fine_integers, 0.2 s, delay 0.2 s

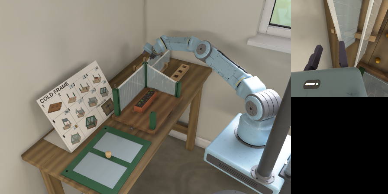R 870 -228 138, 63 -13 -77, -75 -36 -55, 46. Base. Camera -173 988 1018, 53 -59 -60, -75 -66 -1
86971,-22791,13793,-22089,15794,-9037,4600,0,0,0

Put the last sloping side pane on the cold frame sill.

87661,-23559,11203,-22217,15826,-9021,4600,-3,3,-3
